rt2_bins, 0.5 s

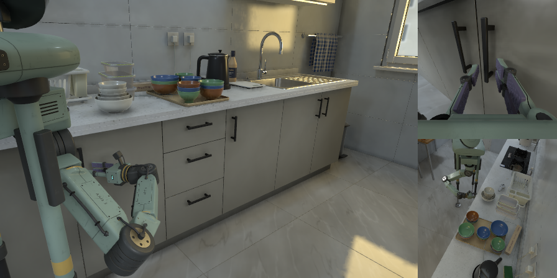R 473 108 652, -9 99 -8, 100 9 -3, 34. Base. Camera -275 -690 1150, 87 36 -34, 39 -92 2

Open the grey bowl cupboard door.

0 124 157 119 143 124 122 182 128 128 128
